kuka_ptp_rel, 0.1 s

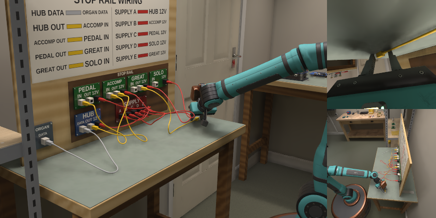R joints 20 -11 129 -60 45 90, 524 -313 875, 23 -73 -64, 95 30 0, 37. Base. Camera 577 1347 1374, 6 -96 -27, -100 -6 1

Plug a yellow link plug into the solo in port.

PTP_REL {A1 0.03, A2 0.01, A3 0.02, A4 0.04, A5 0.01, A6 -0.07}
GRIP(7.1)
